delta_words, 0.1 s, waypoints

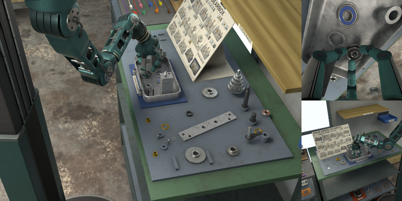R -22 1025 1348, 0 100 0, -98 0 -20, 32, tips 0 -21 153, 24 14 155, -21 12 154. Base. Camera 1941, -1 66 75, 100 1 0

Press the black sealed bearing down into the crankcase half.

R left 1 down 2 near 1 cw 1 close 1t500500500i495497498m496502501 B501500500
